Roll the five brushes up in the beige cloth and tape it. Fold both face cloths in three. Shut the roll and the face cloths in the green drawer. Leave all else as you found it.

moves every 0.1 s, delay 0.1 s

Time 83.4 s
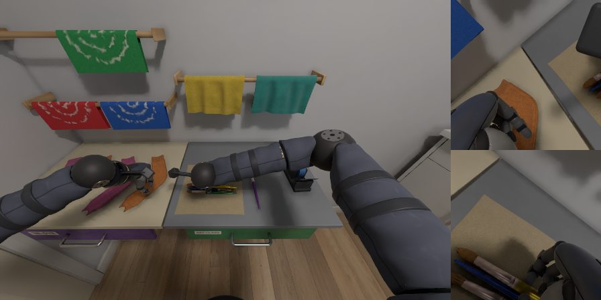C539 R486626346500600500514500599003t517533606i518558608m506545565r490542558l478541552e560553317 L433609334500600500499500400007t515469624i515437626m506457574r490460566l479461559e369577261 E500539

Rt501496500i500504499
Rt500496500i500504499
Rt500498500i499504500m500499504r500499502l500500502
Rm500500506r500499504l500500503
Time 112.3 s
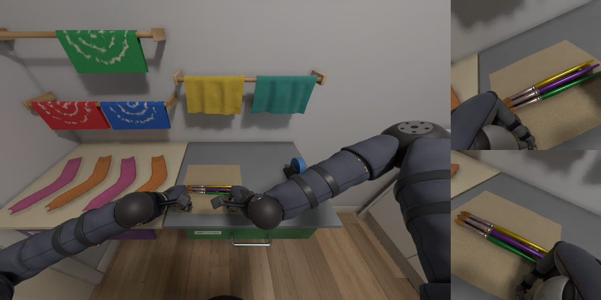C539 R504621321471596503501497600000t515542624i519552626m507546561r490544554l478543549e590544309 L469621321530595501499502400000t514460625i517448626m506456568r490459561l479460555e381596268 E500539

R501499500t500500499i500500499m500499504r500499504l501498503 L500500500500502501500t500502500i499496501m500500503r500500502
R502499500t500491500i499512502m500499507r500499503l501499503 L500499500501505501500t500517501i498479503m500500502r500500502l500500502
R505498499t500483500i499521502m500498508r500498507l501498506 L500498500501509502500t500528500i498468502m500500502r500500502
R507496499t500483500i497522501m500499508r500499504l500499504 L500498500501514503500t500530499i499470500m500500502r500500502
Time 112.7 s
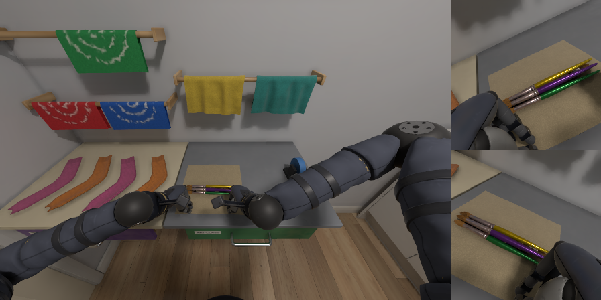C539 R505621321471596503501497600000t515535624i518554627m507544568r490542559l479541553e591543308 L469621321529596501494502400007t514470626i516439628m506456573r490460565l479461559e380595268 E500539

R509495499t500489500 L500498500501517503500i499478497
R509496498i498505498r500500502l500500502 L500497500501517503500
R509496498t500499500 L500497501501517503500
R509496499r500500502 L500497500501518503500i500498499
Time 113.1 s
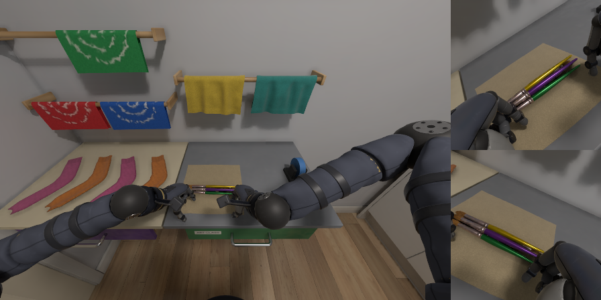C539 R509619320471596503501497600021t514521624i515572626m507543574r490541563l478539558e596542305 L469620321523597496470503405044t514494624i515413626m506456574r490460566l479461559e377590268 E500539

R509496499r500500502l500500501 L500497500501518504500t501499500
R509495499t501501500l500500501 L500497500501518504500
R509495499i500499500 L501497500501518503500
R509496499 L500497500501517503500
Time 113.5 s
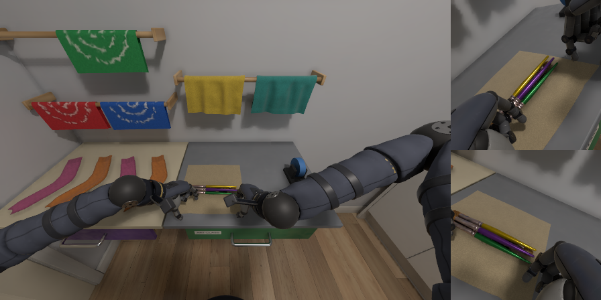C539 R512617320471596503501497600021t515521624i515572626m507543574r490541566l478539559e600540302 L468619321516598492445502416045t515494624i515412626m506456574r490460566l479461559e376586270 E500539

R508497499t500501500 L500498500501517503500
R506497499 L501499499502518503500
R503498499e504495497 L501500499502518502500
R501499500e500496499 L501502499502518502500
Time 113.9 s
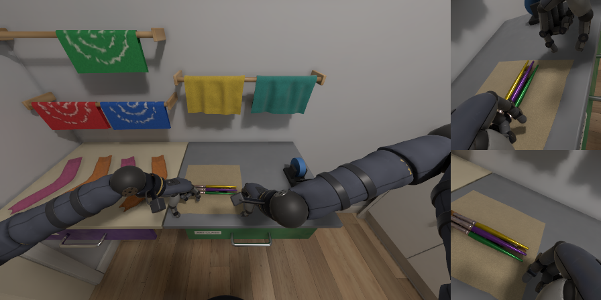C539 R515616319471596503501497600020t515522624i515571626m507543574r490541566l478539559e603539300 L468618321509599491425501434044t515494624i515412626m506456574r490460566l479461559e376585272 E500539

L500502500503518501500
L500502500503518501500
L501502499503518501500
L501502499503518501500
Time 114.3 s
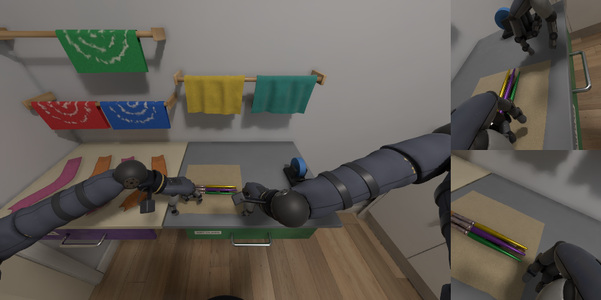C539 R516615320471596503501497600020t515522624i515571626m507543574r490541566l478539559e603538300 L469619321505600493410501457044t515494624i515412626m506456574r490460566l479461559e378585274 E500539

L501502499503517501500e503498506
L501502499503517501500
L501502499503517502500
L501502499503517502500
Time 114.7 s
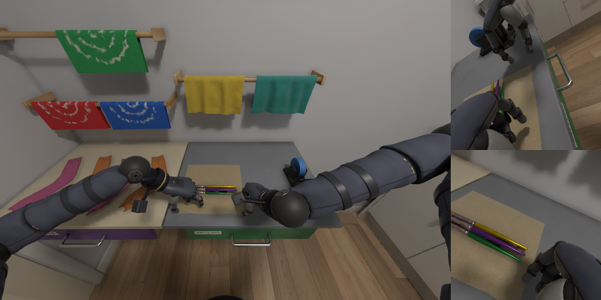C539 R516616320471596503501497600020t515522624i515571626m507543574r490541566l478539559e603539300 L469620321502600497402501482044t515494624i515412626m506456574r490460566l479461559e380585277 E500539

L500501499502514501500
L500501499501510500500
L500501500501505500500
hold
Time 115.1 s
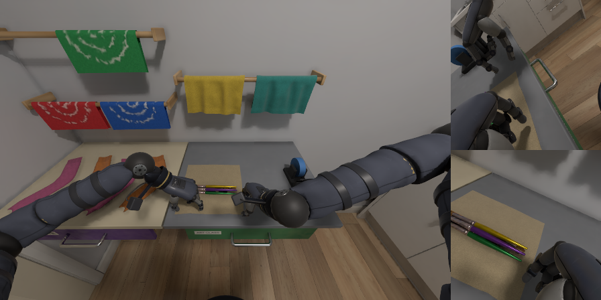C539 R516616319471596503501497600020t515522624i515571626m507543574r490541566l478539559e603538300 L469621321500600500400500500044t515494624i515412626m506456574r490460566l479461559e381585279 E500539

hold
L500501499
L500503499
L500505499
L499506500500500499500
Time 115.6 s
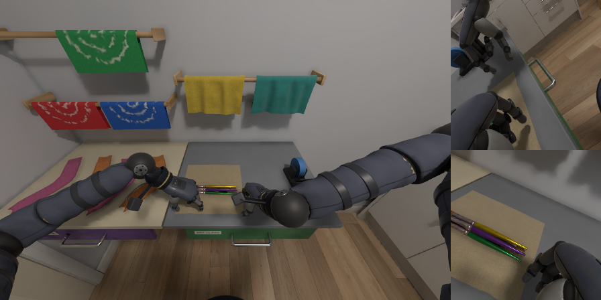C539 R516616320471596503501497600020t515522624i515571626m507543574r490541566l478539559e603538300 L469622320500600500400500501044t515494624i515412626m506456574r490460566l479461559e381586279 E500539

L499506500
L499505500
L500505500
L500504500500500499500
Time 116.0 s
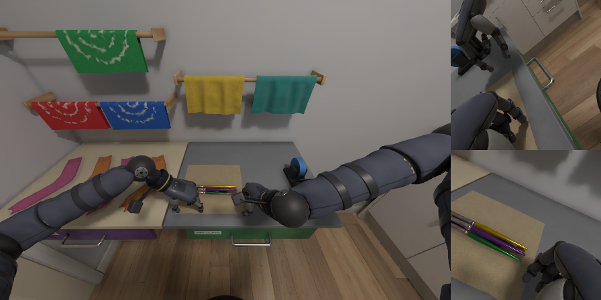C539 R516616320471596503501497600020t515522624i515571626m507543574r490541566l478539559e603538300 L469624320501600500400501501044t515494624i515412626m506456574r490460566l479461559e381587278 E500539

hold
hold
Lt500495500i500502499
Lt500488500i500510499
Lt500488500i500511500
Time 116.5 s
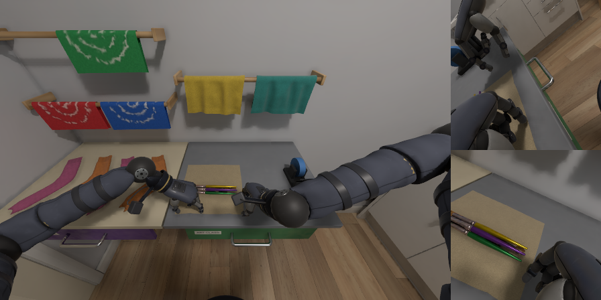C539 R516616320471596503501497600020t515522624i515571626m507543574r490541566l478539559e603539300 L469625320502600500400502501042t515493624i515414625m506456574r490460566l479461559e381587278 E500539

Lt500488500i500513500
Lt500492500i500505500
Lt500498500i500504500
Lt501498500i500502500
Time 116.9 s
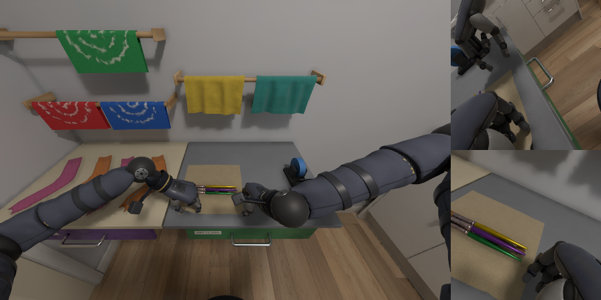C539 R516616320471596503501497600020t515522624i515571626m507543574r490541566l478539559e603539300 L469625321502600500400502501024t515480624i515426625m506456574r490460566l479461559e381587278 E500539

Li500503500
Lt501490498i501511498m500500498r500500498l500500499
Lt502481496i502519495m500500497r500500497l500500497
Lt501481496i502517495m500500497l501500497
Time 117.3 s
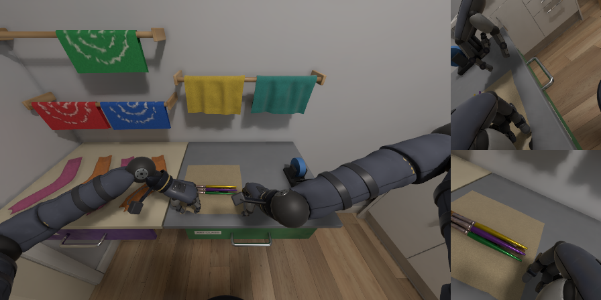C539 R516616320471596503501497600020t515522624i515571626m507543574r490541566l478539559e603539300 L469625320502600500400502501009t516471623i516438623m506456572r490460564l478461558e381587277 E500539

Lt501492499i501507499m500500497r500500497
L501500499t499501501i499498502m500500497r500500497l501499498
Lt499504502i499496503m500500497l500500498
L501500500t499504502i499497502m500500497r500500497l500500498
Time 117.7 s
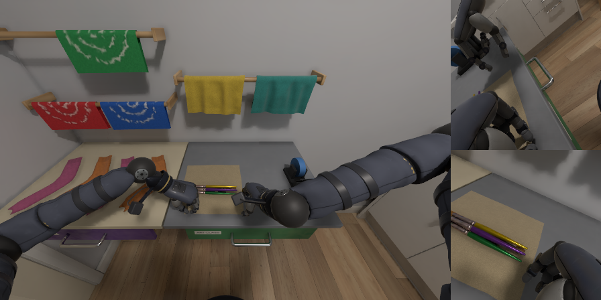C539 R516616320471596503501497600020t515522624i515571626m507543574r490541566l478539559e603538300 L469625320502600500400502501000t516465622i516443623m506456569r490460561l479460555e381587277 E500539

Lm500500497r500499498l500499498
Lm500500499l500499499
L501500500t500502501i500499501m500500501r500499501l500500501
Lm500500503r500500503l500501502
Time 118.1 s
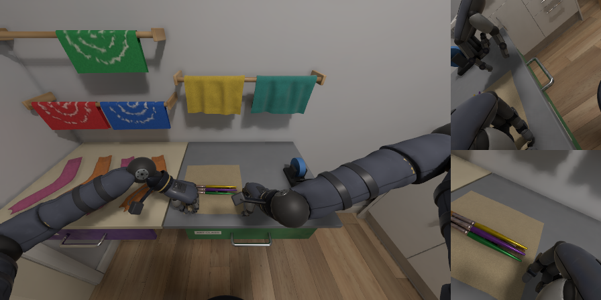C539 R516616320471596503501497600020t515522624i515571626m507543574r490541566l478539559e603538300 L469625320502600500400502501002t515466623i516441625m507456567r490459559l479459554e381587278 E500539

Lm500500504l500501503
Lr500500503
L501501500m500500502l501500502
Lm500500502r500500502
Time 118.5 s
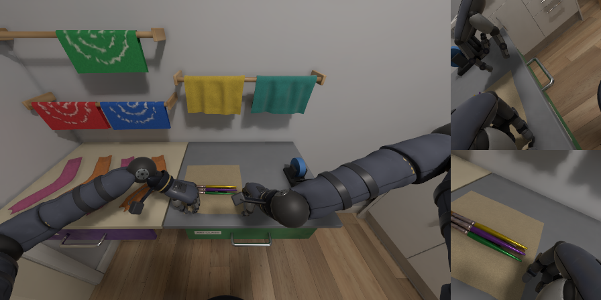C539 R516616320471596503501497600020t515522624i515571626m507543574r490541566l478539559e603539300 L469625320502600500400502501003t515467624i516441625m507456570r490459563l478460557e381587278 E500539

hold
Ll500500501
Lm500500501
Lr500500501
hold
L500500500
L500499500
L500498502
L499498503
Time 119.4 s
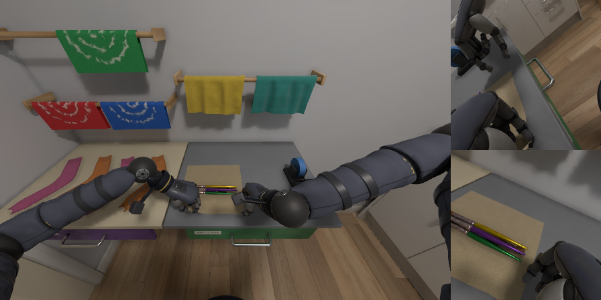C539 R516616319471596503501497600020t515522624i515571626m507543574r490541566l478539559e603538300 L470624320502600500400502501004t515467624i516441625m507456573r490459565l479460558e381587278 E500539

L500499504t500504500i499494500m500500502r500501501l500500501
L500500504t500510500i499488500
L500501503i499489500
L500502501l500501501
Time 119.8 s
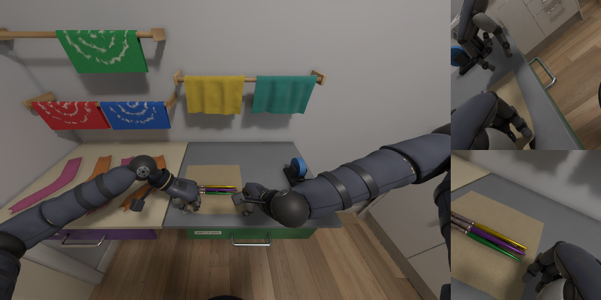C539 R516616320471596503501497600020t515522624i515571626m507543574r490541566l478539559e603538300 L469624322502600500400502501014t515474624i515433625m507456575r490460566l479460559e382587279 E500539

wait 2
Lt500501501
Lt500501501
Lt500497500i500503500
Lt500495500i500504500
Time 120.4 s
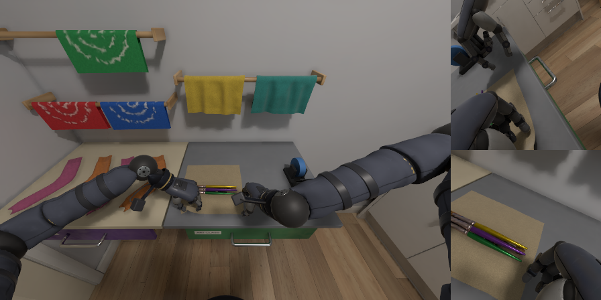C539 R516616320471596503501497600020t515522624i515571626m507543574r490541566l478539559e603538300 L469624322502600500400502501019t515477624i515429625m507456575r490460566l478461560e382587279 E500539

Li500504500
Lt500496500i500504500
Lt500496500i500504500
Lt500496500i500504500
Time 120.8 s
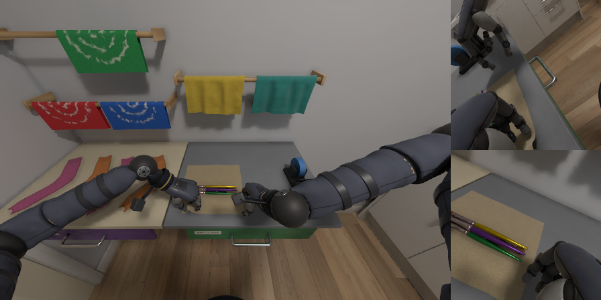C539 R516616320471596503501497600020t515522624i515571626m507543574r490541566l478539559e603539300 L469624322502600500400502501013t515473624i515433625m507456575r490460566l478461560e382587279 E500539

Lt500496500i500504500
Lt500496500i500504500
Lt500496500i500504500
Lt500496500i501505500
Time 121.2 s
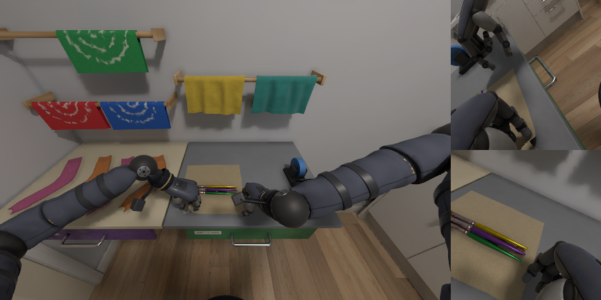C539 R516616320471596503501497600020t515522624i515571626m507543574r490541566l478539559e603539300 L469625322502600500400502501005t515467624i515439625m507456575r490460566l478461560e382587279 E500539

Lt500496500i501505500
Lt500496500i501505500
Lt500496500i500505500
Lt500496500i500505500
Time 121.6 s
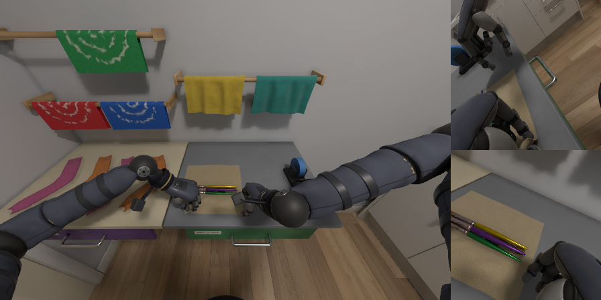C539 R516616320471596503501497600020t515522624i515571626m507543574r490541566l478539559e603539300 L469625322502600500400502501000t515463624i516444626m507456575r490460566l478461560e382587279 E500539

Lt500495500i501505499
Lt500495500i501506499
Lt500493499i501506498
Lt501493498m500500499
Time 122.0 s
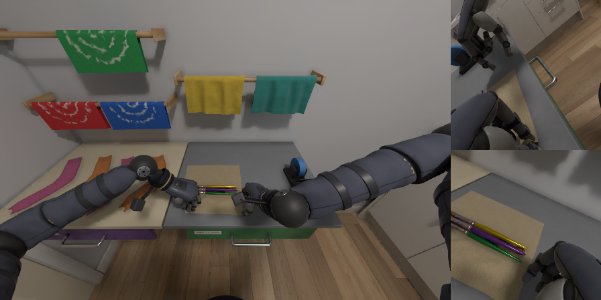C539 R516616320471596503501497600020t515522624i515571626m507543574r490541566l478539559e603538300 L469624322502600500400502501000t515461625i517447626m507456575r490460566l478461560e382587279 E500539

Lt501487495i502513495m500500497r500499498l501499498
Lt502481492i503520492r500500497
Lt502480492m500500497r500500497l501500497
Li503520492m500500497r500500497l501500497
Lm500500497r500500497
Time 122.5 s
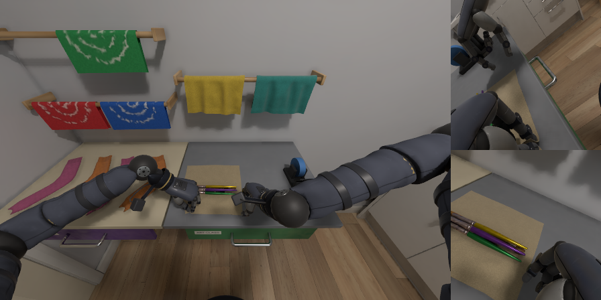C539 R516616320471596503501497600020t515522624i515571626m507543574r490541566l478539559e603539300 L469624322502600500400502501000t516461625i519448626m507456570r490460562l479461557e382587279 E500539

Lm500500497r500500497l500500498
Lm500500497r500500497l500500498
R500500500500499500500t500495500i500505500 Lm500500497l500500498
R499500500500497499500t500487500i500513500 Lm500500497r500499497l500499498
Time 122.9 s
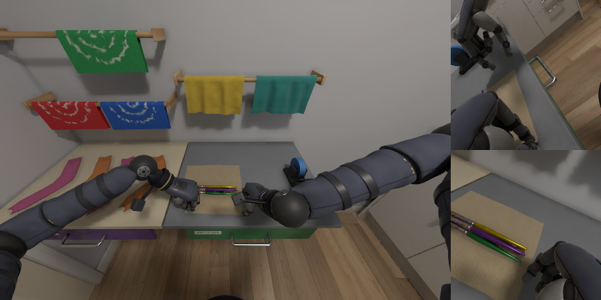C539 R516616320471596503501497600020t515522624i515571626m507543574r490541566l478539559e603539300 L469624322502600500400502501000t514461625i516448626m507456567r491460559l479461554e382587279 E500539

R498500501500495498500 Lm500500497l500499498
R496500502500490498500
R495501502501486497500 Lm500499498r499499499l500499499
R495501502501485496500 Ll500499499
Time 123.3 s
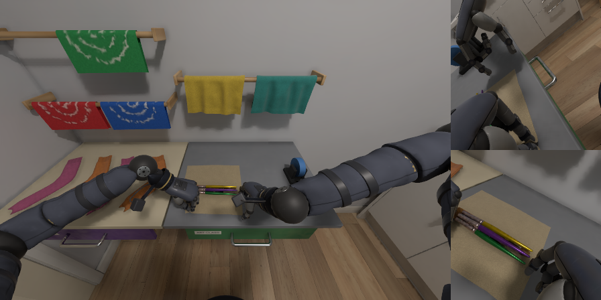C539 R514616320474597500486496599039t515510624i515584626m507543574r490541566l478539559e604537299 L469624322502600500400502501000t514461625i516448626m507456563r490459557l479459552e382587279 E500539

R494500502500484495500e499495499 Lr499499499
R494501502500483495500e503499498 Lr500498499
R493501503500483496500
R493501503501483496500
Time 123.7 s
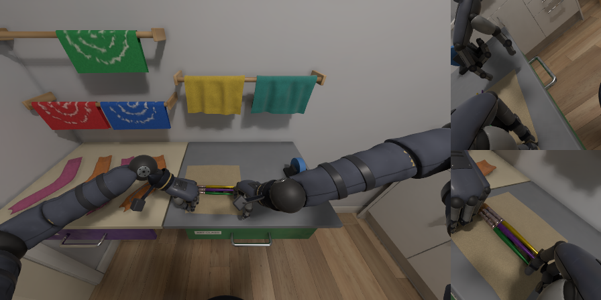C539 R512616321482598495462498593039t515509624i515584626m507543574r490541566l478539559e603535299 L469624322502600500400502501000t514461625i516448626m507455563r490457556l478458551e382587279 E500539

R493500503501483496500e496494501
R494501501501484496500e500499501
R494502501501484497500
R495503501502483498500
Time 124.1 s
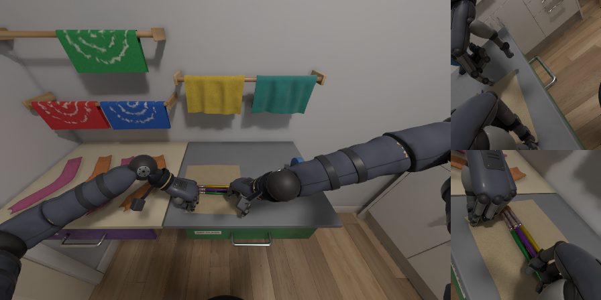C539 R509617321489599493440500580039t515509624i515584626m507543574r490541566l478539559e601533300 L469624322502600500400502501000t514461625i516448626m507455563r490457556l478459551e382587279 E500539

R495503502503483498500e496497502
R495504502504483498500e499501502
R495504501504483498500e495499503
R495504501503483498500e493497503
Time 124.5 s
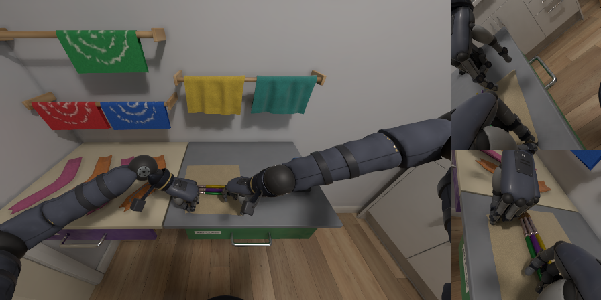C539 R508619322494600495424498564039t515509624i515584626m507543574r490541566l478539559e600532301 L469624322502600500400502501000t514461625i516448626m507455563r490457556l478459551e382587279 E500539

R495504501503483498500e494496503
R495504501503484498500e492498504
R496503501503485498500e491498504
R497502500502489499500e493495502
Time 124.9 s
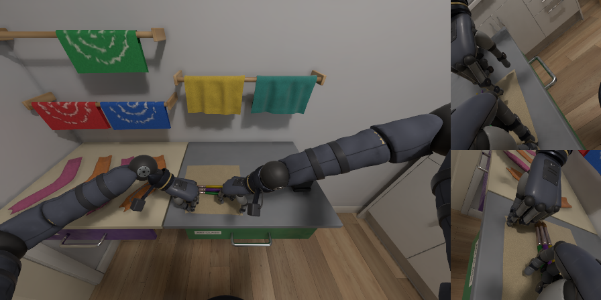C539 R505621323498600499409499541039t515509624i515584626m507543574r490541566l478539559e596530302 L469625322502600500400502501000t514461625i516448626m507455563r490457556l478459551e382587279 E500539

R498501500502493500500
R499501500501496500500
hold
hold
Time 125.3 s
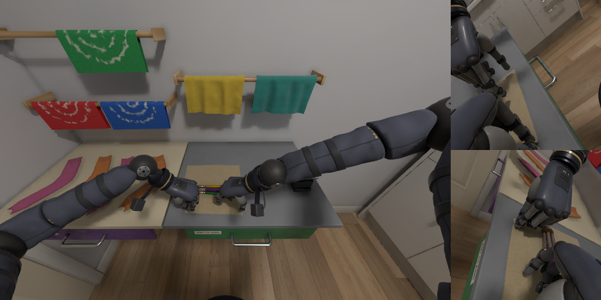C539 R505621323498600501406498534039t515509624i515584626m507543574r490541566l478539559e594529303 L469624322502600500400502501000t514461625i516448626m507455563r490457556l478459551e382587279 E500539

R500500500
hold
R500501500
R500503500
R500505500500500499500
R499506500
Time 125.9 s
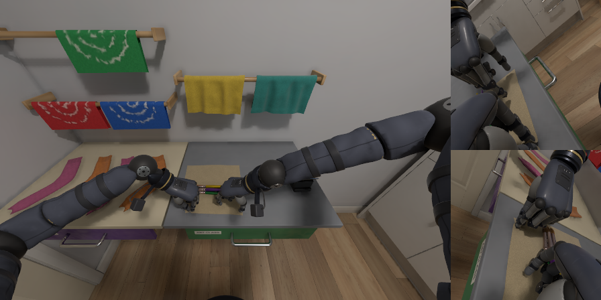C539 R505622323499600500406499535039t515509624i515584626m507543574r490541566l478539559e594530303 L469624322502600500400502501000t514461625i516448626m507455563r490457556l478459551e382587279 E500539

R499506500
R500506500
R500505500
R500503500
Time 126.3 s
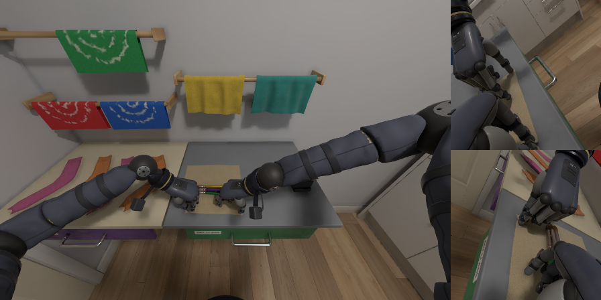C539 R505624323499600501406499535039t515509624i515584626m507543574r490541566l478539559e594532304 L469624322502600500400502501000t514461625i516448626m507455563r490457556l478459551e382587279 E500539

R500502500
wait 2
Rt500510500i500492500
Rt500513500i500488500
Rt500513500i500488500
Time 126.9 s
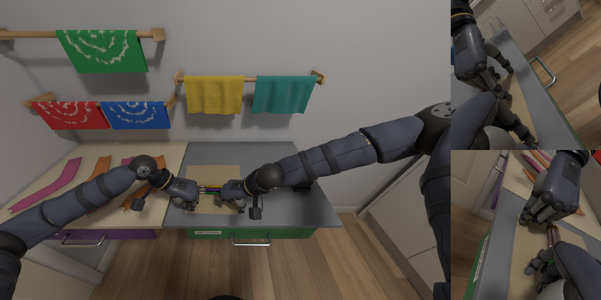C539 R505625323499600501406499535034t515513624i515580626m507543574r490541566l478539559e594532304 L469624322502600500400502501000t514461625i516448626m507455563r490457556l478459551e382587279 E500539

R500502500499500500500t501503500i500496499
R500502500t501511498i501488497m500500498r500500498l501500498
Rt502518496i502480495m500500497r500500497
R500501500t502520495i502481495m500500497l501500497
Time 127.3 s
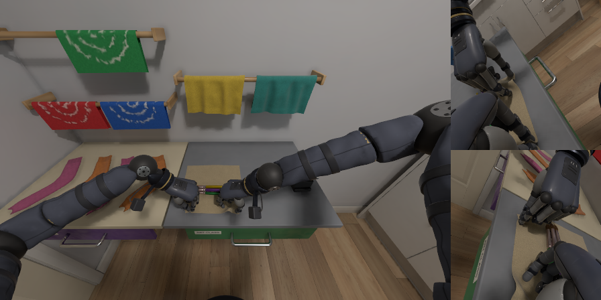C539 R505625323499600500406500535015t515525623i516567624m507543573r490541565l479539558e593532305 L469624322502600500400502501000t514461625i516448626m507455563r490457556l478459551e382587279 E500539

Rt501515496i502487496m500500497r500500497
Rt500504500i500497500m500500497r500500497l501500498
Rt499498502i499502502m500500497l500500498
Rt499496502i499503502m500500497r500500497l500500498
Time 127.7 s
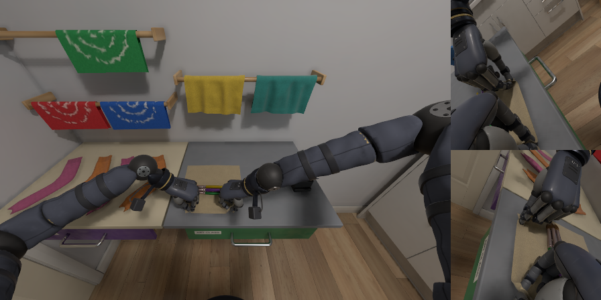C539 R504625323499600500406499535000t516539621i517554621m507543569r490540561l479539555e593532304 L469624322502600500400502501000t514461625i516448626m507455563r490457556l478459551e382587279 E500539

Rt499496502i499503502m500500497l500500498
R499500500t499496502i499503502m500501498r500501498l500501498
Rt500487502i499513502m499500507r500500507l500500506
Rt500486502l500499506
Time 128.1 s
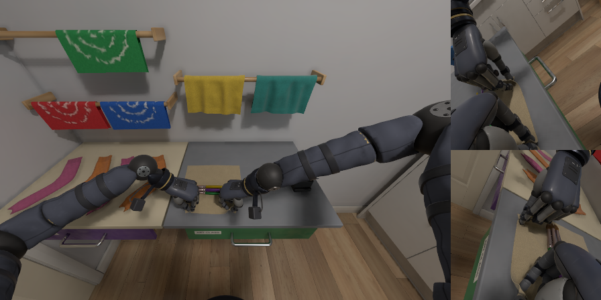C539 R504625323499600500406499535002t515535623i516559624m507544566r490541559l479540553e593532305 L469624322502600500400502501000t514461625i516448626m507455563r490457556l478459551e382587279 E500539

Rt500486501i499509501
Rt500490501m500500502
R500500500l500500501 L500500500
Rt500496500
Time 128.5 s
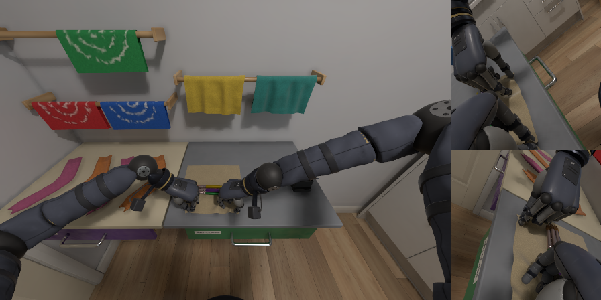C539 R504624323499600500406499535021t515521624i515570625m506543574r490540566l479539559e593532305 L469624322502600500400502501000t514461625i516448626m507455563r490457556l478459551e382587279 E500539

hold
Rt499500500
Rt500501500
Rt500503500
Rt500503500
R500501500t500504500
hold
R500502500t500503500
